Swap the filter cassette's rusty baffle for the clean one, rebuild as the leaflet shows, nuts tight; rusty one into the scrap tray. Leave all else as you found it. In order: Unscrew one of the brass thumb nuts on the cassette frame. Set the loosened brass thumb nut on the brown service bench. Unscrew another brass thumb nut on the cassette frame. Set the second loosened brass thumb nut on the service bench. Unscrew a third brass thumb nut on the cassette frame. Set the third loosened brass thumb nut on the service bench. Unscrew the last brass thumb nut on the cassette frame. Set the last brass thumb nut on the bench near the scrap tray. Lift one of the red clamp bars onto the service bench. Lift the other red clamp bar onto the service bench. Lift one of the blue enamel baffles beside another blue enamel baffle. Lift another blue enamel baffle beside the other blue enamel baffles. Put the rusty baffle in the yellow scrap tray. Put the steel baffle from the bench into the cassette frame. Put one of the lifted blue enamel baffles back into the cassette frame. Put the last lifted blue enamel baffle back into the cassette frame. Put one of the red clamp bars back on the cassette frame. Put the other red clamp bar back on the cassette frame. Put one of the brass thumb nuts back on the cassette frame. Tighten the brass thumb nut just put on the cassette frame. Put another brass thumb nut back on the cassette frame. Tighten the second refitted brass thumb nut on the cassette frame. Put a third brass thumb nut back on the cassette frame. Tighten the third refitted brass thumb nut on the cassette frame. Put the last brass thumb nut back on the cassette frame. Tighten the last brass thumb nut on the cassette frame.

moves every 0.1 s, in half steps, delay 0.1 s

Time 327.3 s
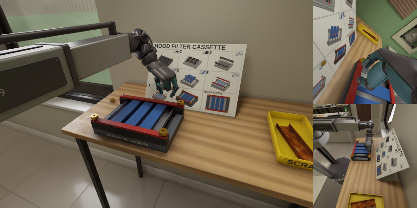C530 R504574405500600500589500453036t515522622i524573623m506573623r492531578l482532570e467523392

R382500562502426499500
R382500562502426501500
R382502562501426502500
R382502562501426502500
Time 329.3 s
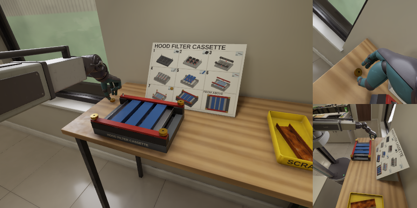C530 R439592440500600500528500596036t515522622i524573623m506573623r492531578l482532570e430539389

R501526502t500505500i500494500m500495500
R500518500t500508500i500491500m500492500
R500510500t500510500i500494500m500495500
Rt500504500i500494499m500495500
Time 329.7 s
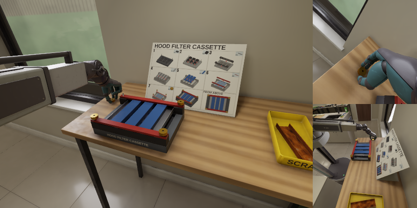C530 R438598441500600500528500596028t515526622i524568623m506568623r492531578l482532570e429543389

Rt500499500i500497500m500499500
Rt501503498i499494499m500498499r500500498l501500499
Rt502509497i499493499m500496498r500499496l501499496
Rt502512496m500496498l502499496
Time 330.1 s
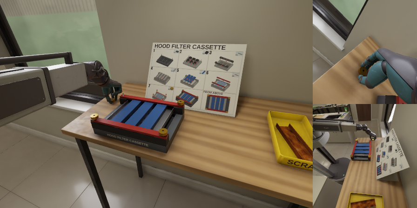C530 R438599441500600500528500596023t515527622i524565623m506565623r492531578l482532570e429544389

R502498501500498500500t502512497i499493499m500496499r500499496l502499496
R502486501500492500500i499492498r500499496l502500496
R500472500500480500500r500499496l501499496
R502452499498450501500r500499496l501499496
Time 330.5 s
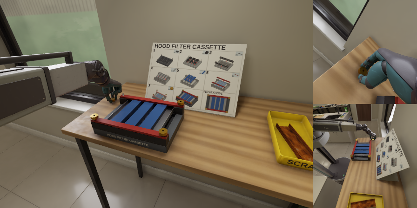C530 R438598441500600500526500596020t515529621i524564623m506563622r492530574l483531565e430543389

R504436501498422501500t501507498i499494499m500498499r500499496l500499496
R502428501500408500500t501509498r500499496
R502428499501404502500t501510497i499493499m500497499r500499496l500500498
R506438498499414502500t501511497i499492498m500496499r500499496l500501498
